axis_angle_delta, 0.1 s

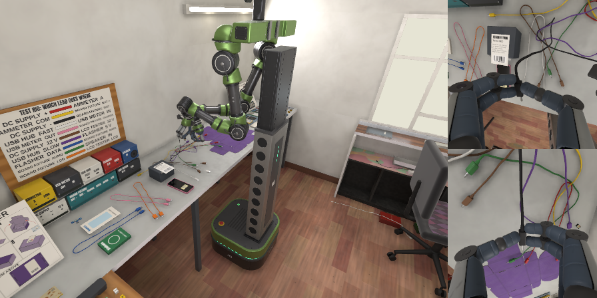R 391 113 927, 21 -8 -97, 97 -9 22, 6, tips 0 -12 127, 12 12 130, -12 11 131. L 348 291 1044, 17 27 -95, 2 -96 -27, 5, tips 0 6 127, 12 -17 129, -12 -15 131. Base. Camera -613 1276 1757, 48 -72 -50, -83 -56 2

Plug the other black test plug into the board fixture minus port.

right position: 1.2 -1.3 2.3; rotation: 0.13 -0.68 0.73 15.9; gripper: 0.0; thumb: 0.0 0.3 -0.1; index: 0.0 -0.4 -0.2; middle: 0.0 -0.4 -0.2
left position: 0.2 1.1 0.4; rotation: 0.65 -0.11 -0.76 14.6; gripper: 0.0; thumb: 0.0 -0.5 -0.3; index: 0.0 0.2 0.0; middle: 0.0 0.6 -0.3
base: 0.0 0.0 0.0
